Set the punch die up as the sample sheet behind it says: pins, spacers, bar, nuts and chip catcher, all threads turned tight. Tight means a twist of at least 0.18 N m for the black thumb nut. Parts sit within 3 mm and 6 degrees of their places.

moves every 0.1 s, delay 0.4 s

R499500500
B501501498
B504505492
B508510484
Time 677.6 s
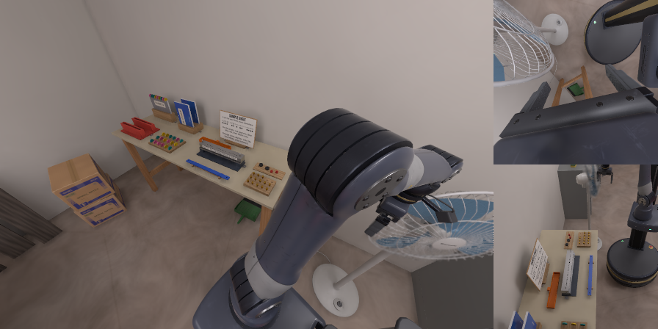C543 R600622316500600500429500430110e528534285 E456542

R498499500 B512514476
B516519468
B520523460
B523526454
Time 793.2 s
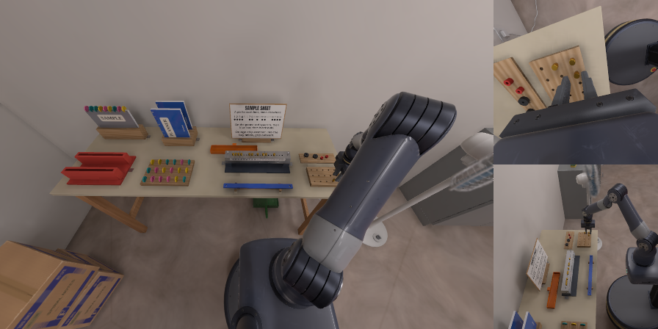C552 R606667362500600500500500400024e573549314 E500552

hold
hold
R500499500500500500481
hold
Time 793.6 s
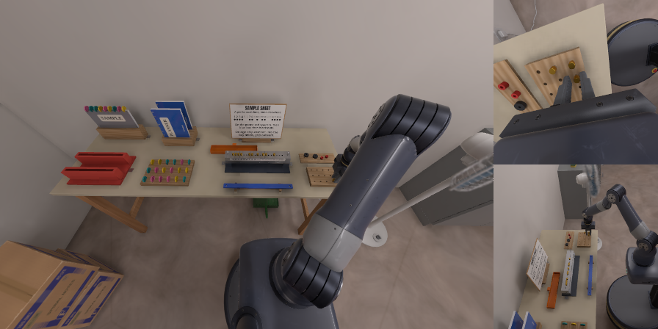C552 R606672362500600500500500400019e575552316 E500552

hold
hold
R500498499
R500492499
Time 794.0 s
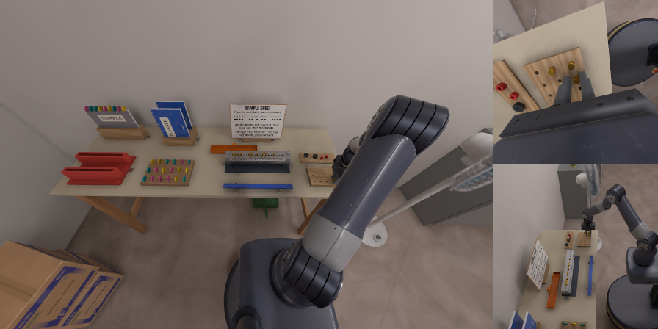C552 R606672362500600500500500400013e575552316 E500552

R499484500
R495476502
R488473505
R476479510
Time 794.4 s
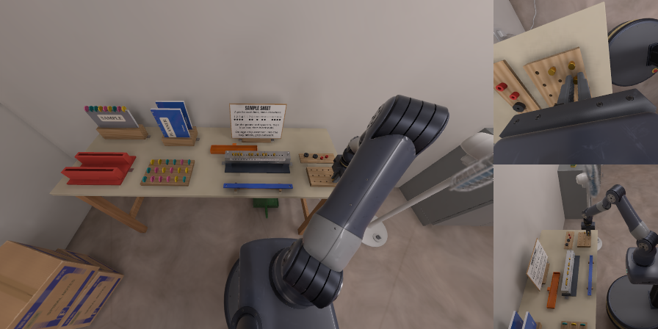C552 R606672362500600500500500400010e574551315 E500552

R464487516
R457491519
R454491521
R453491521
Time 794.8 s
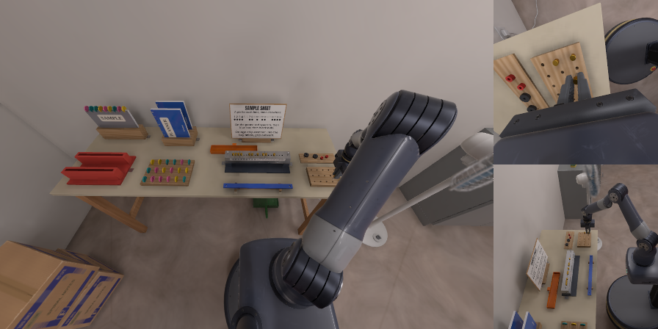C552 R603662364500600500500500400010e568546312 E500552

R453491522
R454492521
R453492521
R454492521
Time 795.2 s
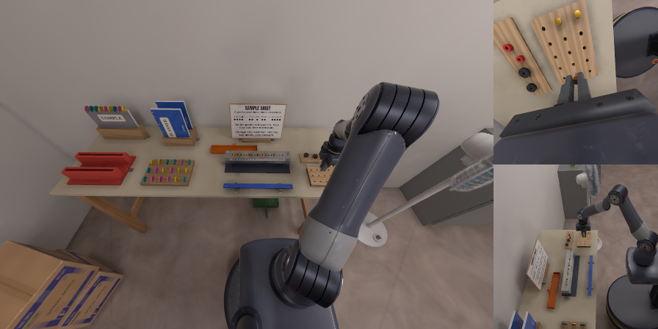C552 R584657371501600500500500400010e558543313 E500552

R453492522
R453492521
R456492520
R463495517
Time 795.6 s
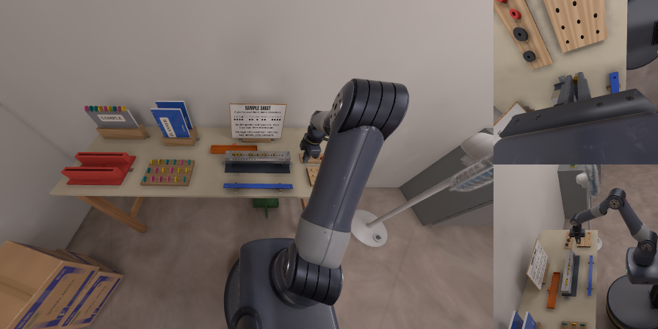C552 R564653380501600500500500400010e548543316 E500552

R472500513
R484506507
R493511502
R499508500
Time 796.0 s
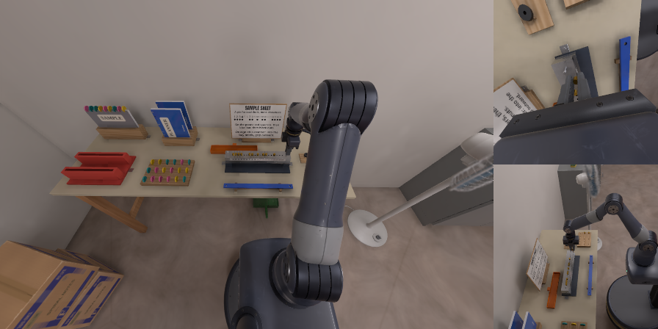C552 R544650389501600500500500400010e540545320 E500552

hold
hold
hold
hold
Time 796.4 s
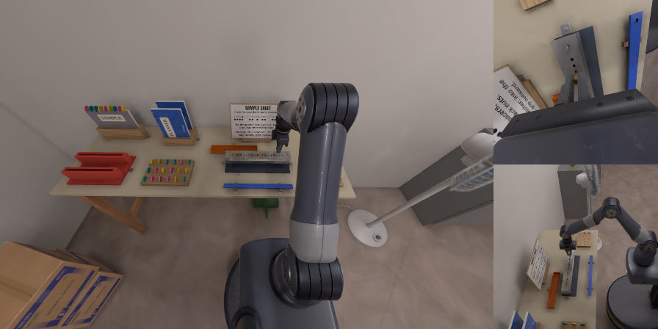C552 R538654392500600500500500400010e538548323 E500552

hold
hold
R501499498
hold
R501499499
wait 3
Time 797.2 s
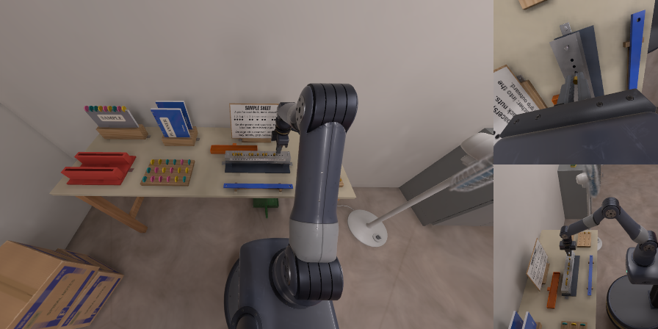C552 R538654392500600500500500400010e538547323 E500552

R501501499
R501502499
R500503499
R500503499
R500504500
R501504499
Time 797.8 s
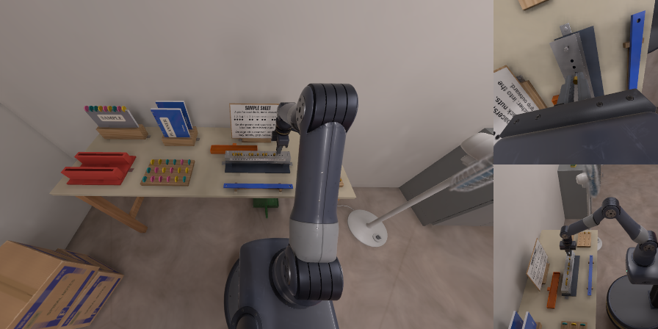C552 R538654392500600500500500400010e538548323 E500552

R501504499
R500504499
R500504499
R500504499
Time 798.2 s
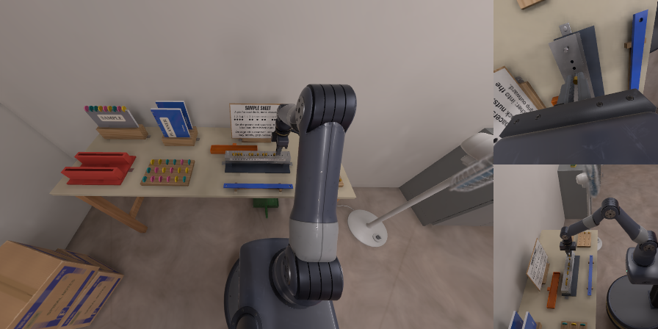C552 R538656392500600500500500400010e538549324 E500552

R501504499
R501505499
R500505499
R500504499
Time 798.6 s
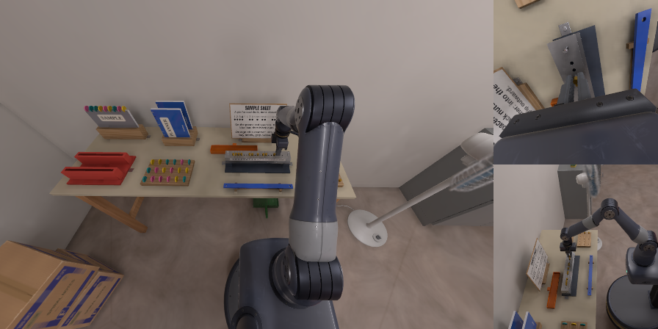C552 R538658392500600500500500400010e538549325 E500552

hold
hold
R501501499500500500510
R501501499500500500508
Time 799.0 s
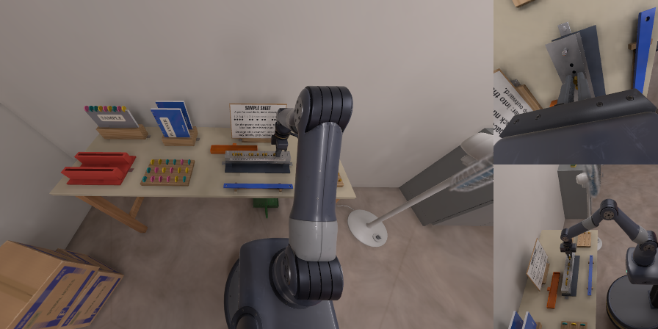C552 R538660392500600500500500400010e538550326 E500552

hold
hold
R500495499
R500488499
R506483498500500500506
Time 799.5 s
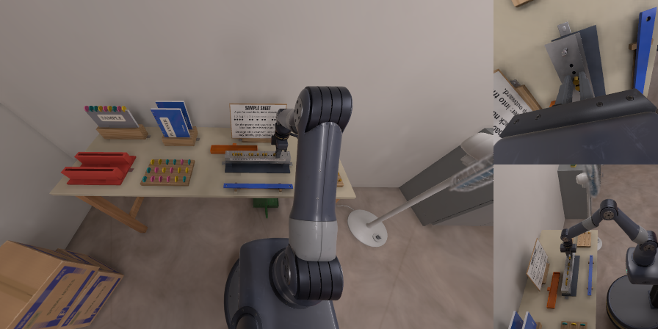C552 R538661392500600500500500400018e538550326 E500552

R515481495
R523483492
R527487491
R527492492
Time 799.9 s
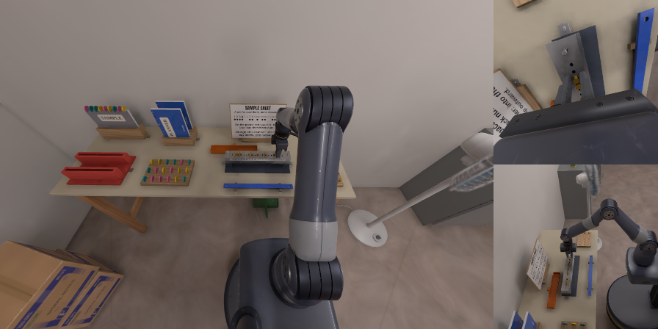C552 R538658392500600500500500400018e539549324 E500552

R522497492
R525500491
R536502488
R545504486
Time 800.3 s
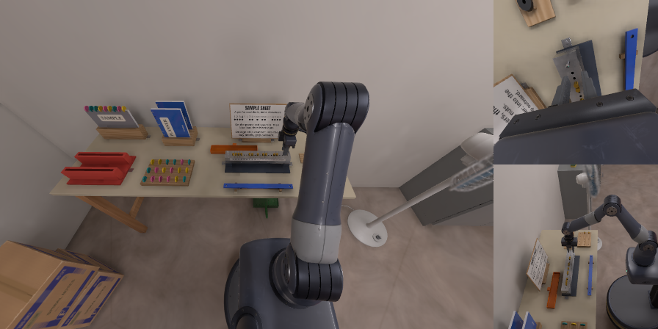C552 R548651389500600500500500400024e543545320 E500552

R549506484
R550507484
R551507484
R551507484
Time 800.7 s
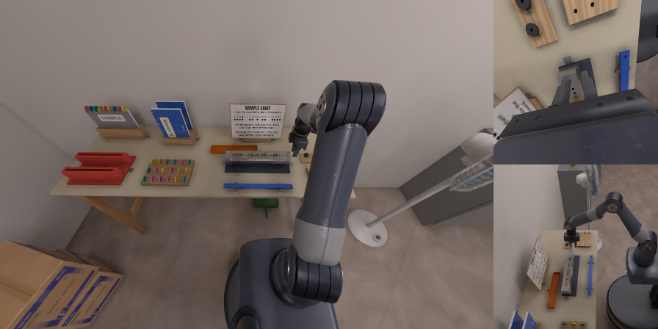C552 R562652385500600500500500400024e550544318 E500552

R550507484
R551508483
R550508483
R545508485
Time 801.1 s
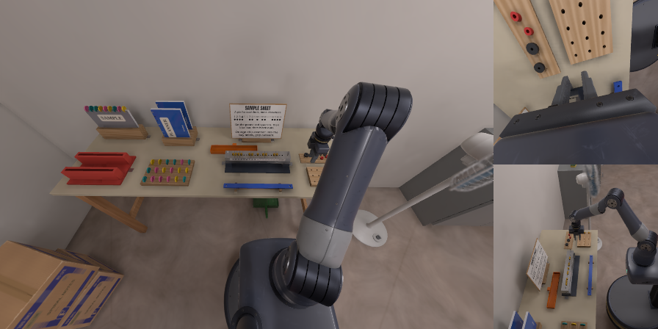C552 R583655378500600500500500400024e561546316 E500552

R537510488
R524513492
R511515496
R504512498
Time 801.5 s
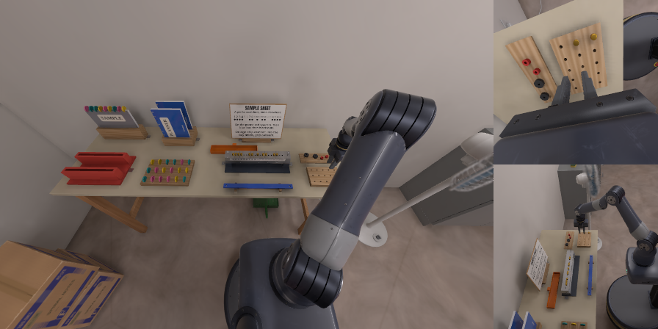C552 R605659372500600500500500400024e572550315 E500552

R501506499
hold
hold
R499499500
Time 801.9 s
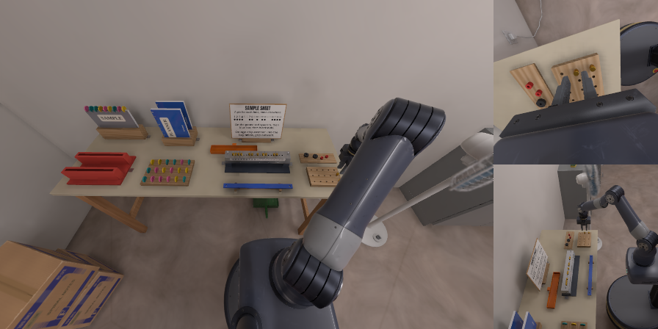C552 R614666371500600499500499400024e577555318 E500552

hold
hold
hold
hold
hold
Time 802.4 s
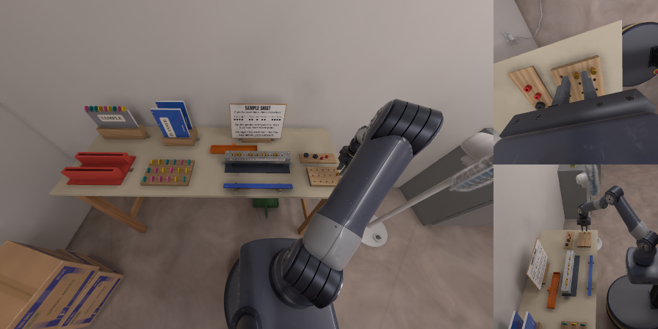C552 R614667371500600499500499400024e577555318 E500552

R499499499
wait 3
R499505500501500500495
R499511500
R500513499
R500511499
R500506499
hold
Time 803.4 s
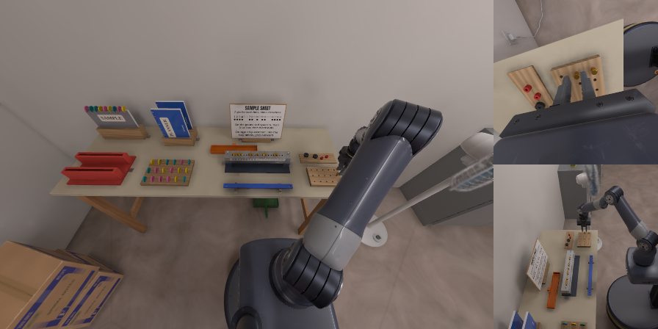C552 R614669371500600500500500400019e577556319 E500552

hold
R499499499500500500481
hold
hold
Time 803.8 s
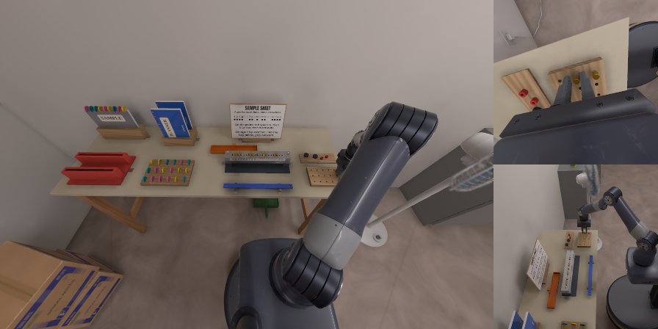C552 R614672371500600500500500400019e578558320 E500552

hold
R500498500
R500492500
R499484500
